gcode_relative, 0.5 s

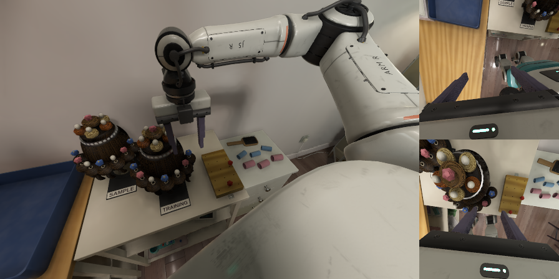R 420 -156 274, 0 1 -100, -26 -97 -1, 70. L 208 309 512, 0 0 -100, 0 -100 0, 128. Base. Head -34 45. Camera 137 -45 600, 59 -39 -71, -56 -83 0

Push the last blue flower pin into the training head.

T1 G91 G1 X6.2 Y-64.6 Z23.3 A0.0 B0.0 C0.0 S80.2
